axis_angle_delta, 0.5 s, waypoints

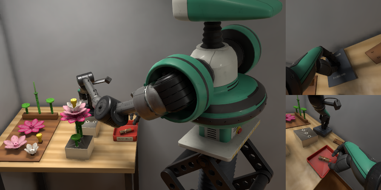R 377 5 80, 25 24 -94, 84 -53 9, 13, tips 15 27 125, 15 66 126, 6 43 74, -10 40 66, -22 39 60. L 654 -6 54, 0 -1 -100, -77 64 0, 9, tips 14 -32 125, 24 -55 126, 7 -57 125, -10 -43 56, -21 -42 51. Base. Camera -361 885 800, 54 -70 -46, -80 -61 -2

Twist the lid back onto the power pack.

right position: 0.0 0.0 0.0; gripper: 1.2; thumb: 0.0 0.0 0.0; index: 0.0 -0.1 0.0; middle: 0.0 0.0 0.0; ring: 0.0 0.0 0.0; little: 0.0 0.0 -0.1
left position: -0.1 -0.3 -0.1; rotation: -0.03 -0.01 -1.00 13.5; gripper: 0.0; thumb: 0.1 -1.7 -0.5; index: -0.3 0.8 -0.3; middle: -0.1 0.7 -0.3; ring: 0.0 -0.1 -0.1; little: 0.0 0.0 0.0
